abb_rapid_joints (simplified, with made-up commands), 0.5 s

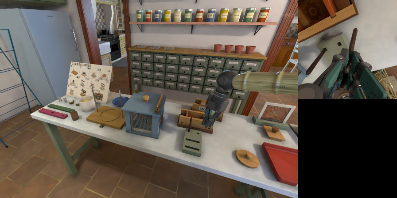R joints 126 48 52 104 124 74 96, 704 -232 124, -13 19 -97, -80 -59 -1, 8. Torso joints 508. Base. Camera 140 9 581, 86 10 -51, 11 -99 0
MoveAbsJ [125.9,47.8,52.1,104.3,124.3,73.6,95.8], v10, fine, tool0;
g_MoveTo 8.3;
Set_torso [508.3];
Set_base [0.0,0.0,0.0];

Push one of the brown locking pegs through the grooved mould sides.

MoveAbsJ [130.1,46.5,49.9,111.5,108.4,73.0,92.3], v60, fine, tool0;
g_MoveTo 0.0;
Set_torso [507.4];
Set_base [0.2,0.0,0.0];
